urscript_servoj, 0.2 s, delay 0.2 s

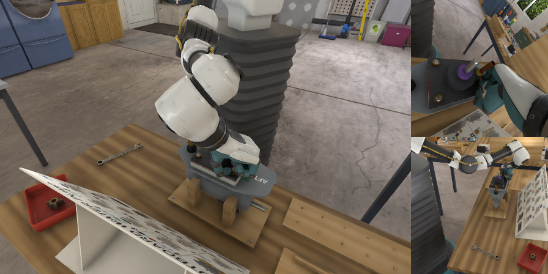R joints 43 32 54 61 -104 -90, 502 -410 191, 0 0 -100, 17 99 0, 3, tips 18 34 106, 18 60 107, 7 44 73, -10 40 65, -21 39 59. Torso joints 450. Base. Camera 781 -631 562, -70 38 -61, 47 88 1
servoj([0.7457, 0.5582, 0.9484, 1.0645, -1.8109, -1.5764])
rq_move(248)
set_thumb([0.018, 0.034, 0.106])
set_index([0.018, 0.060, 0.107])
set_middle([0.007, 0.044, 0.073])
set_ring([-0.010, 0.040, 0.065])
set_little([-0.021, 0.039, 0.059])
set_torso([0.450])
set_base([0.000, 0.000, 0.0000])

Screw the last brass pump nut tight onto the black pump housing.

servoj([0.4055, 0.6746, 1.4107, 1.1237, -1.4200, -0.8443])
rq_move(255)
set_thumb([0.020, 0.048, 0.098])
set_index([0.021, 0.048, 0.101])
set_middle([0.007, 0.043, 0.069])
set_ring([-0.010, 0.040, 0.061])
set_little([-0.021, 0.040, 0.055])
